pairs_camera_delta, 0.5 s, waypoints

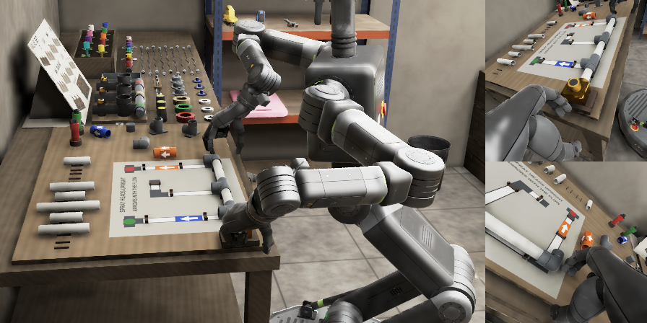R -48 -32 1828, -3 93 38, -99 3 -15, 56, tips 15 11 125, 24 82 125, 6 83 126, -10 40 66, -22 39 59. L 21 166 1342, 18 76 62, 81 24 -54, 48, tips 15 -15 124, 24 -79 126, 7 -78 125, -10 -40 66, -22 -39 59. Base. Camera 1571, 2 -92 -38

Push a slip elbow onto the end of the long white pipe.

R: position x=+0 y=+1 z=+0 rotation rx=+0.0 ry=+0.1 rz=-0.1 grip=+1 thumb thumb_x=+0 thumb_y=-1 thumb_z=+0 index index_x=+0 index_y=+0 index_z=+0 middle middle_x=+0 middle_y=+0 middle_z=+0 ring ring_x=+0 ring_y=+0 ring_z=+0 little little_x=+0 little_y=+0 little_z=+0 | L: position x=+0 y=+13 z=+6 rotation rx=-0.3 ry=+0.0 rz=+0.1 grip=+1 thumb thumb_x=-1 thumb_y=+0 thumb_z=+0 index index_x=+0 index_y=+0 index_z=+0 middle middle_x=+0 middle_y=+0 middle_z=+0 ring ring_x=+0 ring_y=-1 ring_z=-1 little little_x=+0 little_y=+0 little_z=+0 | base forward=+0 left=+0 turn_left=+0.0
